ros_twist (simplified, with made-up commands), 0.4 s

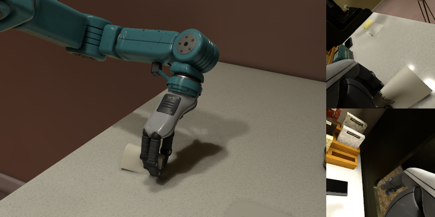R 483 52 214, 0 0 -100, 100 0 0, 96, tips 15 -12 123, 21 106 124, 4 106 125. L 193 507 20, 0 0 -100, -62 78 0, 18, tips 16 -33 122, 21 -64 124, 4 -67 124. Camera 855 221 470, -83 36 -42, 39 92 3

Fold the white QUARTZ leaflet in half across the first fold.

right_twist: {linear: {x: 0.000, y: 0.000, z: 0.000}, angular: {x: 0.00, y: 0.00, z: 0.00}}
right_gripper: {position: 0.096}
right_thumb: {thumb_x: 0.000, thumb_y: 0.000, thumb_z: 0.000}
right_index: {index_x: 0.000, index_y: 0.000, index_z: 0.000}
right_middle: {middle_x: 0.000, middle_y: 0.000, middle_z: 0.000}
left_twist: {linear: {x: 0.000, y: 0.000, z: 0.005}, angular: {x: 0.00, y: 0.00, z: 0.00}}
left_gripper: {position: 0.011}
left_thumb: {thumb_x: 0.000, thumb_y: -0.006, thumb_z: 0.001}
left_index: {index_x: 0.000, index_y: 0.006, index_z: 0.000}
left_middle: {middle_x: 0.000, middle_y: 0.003, middle_z: 0.003}
